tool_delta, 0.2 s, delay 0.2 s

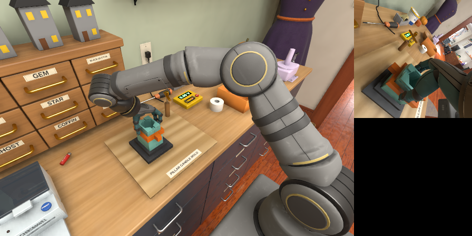R -101 407 436, 1 100 -3, 73 1 69, 63, tips 12 3 105, 17 78 105, 3 78 105. Base. Camera 513, 0 65 76, 100 0 0

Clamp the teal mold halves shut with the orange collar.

R500500501500500500506t500497500i500503500m500503500 B500500500
